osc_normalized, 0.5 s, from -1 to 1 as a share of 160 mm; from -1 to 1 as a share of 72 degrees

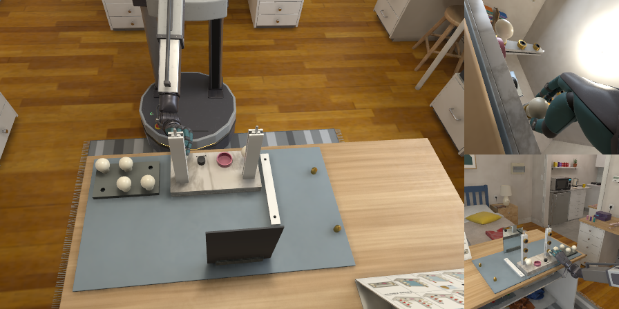R 817 49 93, 100 -3 -3, 4 54 84, 36, tips 13 18 122, 25 68 123, 6 69 122, -8 29 68, -17 30 59. Base. Camera 1414 148 973, -56 6 -83, 4 100 5

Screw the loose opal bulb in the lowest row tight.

[0.007, -0.023, 0.003, 0.782, 0.035, 0.000, 0.55, 0.007, 0.003, -0.003, 0.000, 0.000, 0.000, 0.000, 0.000, 0.000, 0.001, 0.005, -0.012, -0.003, 0.004, -0.014, 0.000, 0.000, 0.000]
